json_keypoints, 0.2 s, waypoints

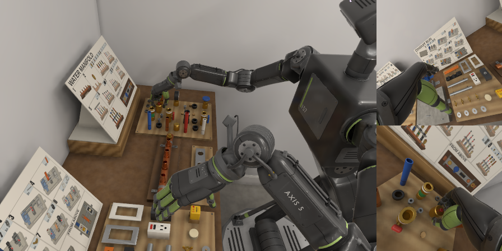R 576 -448 843, 0 0 -100, 100 -8 0, 19, tips 15 24 125, 15 72 125, 6 43 74, -10 40 66, -21 39 60. L 519 298 1113, 0 0 -100, -100 0 0, 96, tips 15 12 123, 21 -106 124, 4 -106 125, -13 -107 122, -28 -104 102. Base. Camera 584 650 1635, -11 -76 -64, -99 8 8
{"right": {"points": [575.8, -447.8, 963.3, 556.4, -446.3, 843.4, 595.0, -449.2, 843.3], "thumb": [14.9, 23.8, 124.6], "index": [15.0, 71.6, 125.2], "middle": [6.2, 43.4, 74.3], "ring": [-9.6, 40.4, 66.1], "little": [-21.3, 39.2, 59.8]}, "left": {"points": [519.2, 298.0, 1232.9, 461.0, 298.1, 1113.0, 577.0, 298.1, 1112.7], "thumb": [15.0, 12.0, 123.1], "index": [21.1, -105.6, 124.2], "middle": [4.0, -106.2, 125.3], "ring": [-12.6, -106.9, 121.5], "little": [-28.1, -104.4, 102.2]}, "base": [0.0, 0.0, 0.000]}

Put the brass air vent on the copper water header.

{"right": {"points": [575.7, -448.1, 963.6, 560.0, -446.9, 843.7, 591.2, -449.3, 843.6], "thumb": [14.9, 29.6, 124.7], "index": [15.0, 67.1, 125.3], "middle": [6.1, 43.5, 74.7], "ring": [-9.6, 39.9, 65.5], "little": [-21.0, 38.7, 59.1]}, "left": {"points": [519.3, 297.8, 1232.9, 460.9, 298.0, 1113.0, 576.9, 298.0, 1112.7]}, "base": [0.1, 0.1, 0.000]}
